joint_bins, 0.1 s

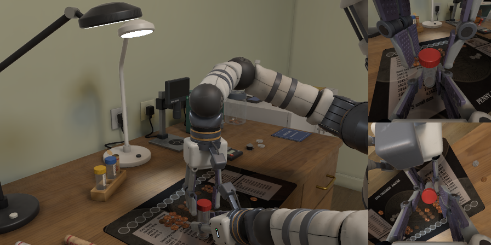R joints 140 30 72 94 111 84 -34, 452 -122 92, 1 0 -100, 100 7 1, 45. L joints 125 21 59 107 2 9 95, 451 -121 35, 27 -84 -47, -95 -31 0, 25. Torso joints 360. Camera 641 505 474, -21 -93 -29, -97 22 0

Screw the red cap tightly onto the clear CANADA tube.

128 129 128 128 128 128 124 10 128 128 128 128 128 128 128 0 128
